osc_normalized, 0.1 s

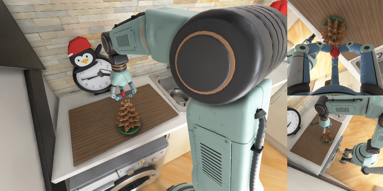R 459 50 1148, 0 1 -100, 35 -94 -1, 19, tips 0 -19 132, 15 8 132, -15 8 132. Base. Camera 44 169 1539, 64 -36 -68, -49 -87 0

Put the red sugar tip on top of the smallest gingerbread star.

[-0.020, -0.005, 0.004, 0.000, 0.000, 0.000, 0.94, 0.000, 0.000, 0.000, 0.000, 0.000, 0.000, 0.000, 0.000, 0.000, 0.000, 0.000, 0.000]
